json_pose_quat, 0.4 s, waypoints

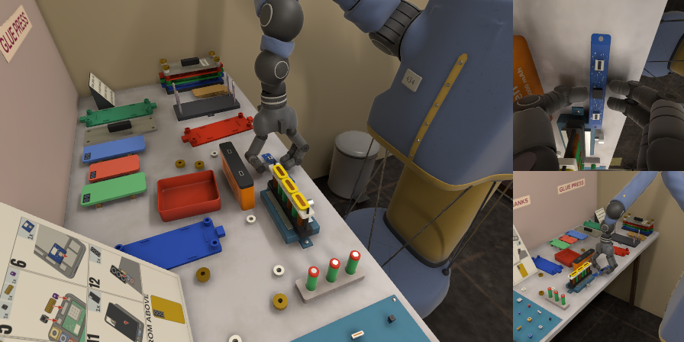R 580 -17 13, -1 15 -99, -100 0 1, 29, tips 0 -27 158, 15 25 160, -15 25 160. Camera 842 524 530, -26 -70 -66, -93 37 -2
{"arm": {"position": [0.580, -0.017, 0.013], "rotation": [0.052, -0.703, 0.707, 0.056], "gripper": 0.029, "thumb": [0.000, -0.027, 0.158], "index": [0.015, 0.025, 0.160], "middle": [-0.015, 0.025, 0.160]}}

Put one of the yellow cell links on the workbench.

{"arm": {"position": [0.580, -0.017, 0.033], "rotation": [0.051, -0.703, 0.707, 0.055], "gripper": 0.025, "thumb": [0.000, -0.024, 0.158], "index": [0.015, 0.023, 0.160], "middle": [-0.015, 0.023, 0.160]}}
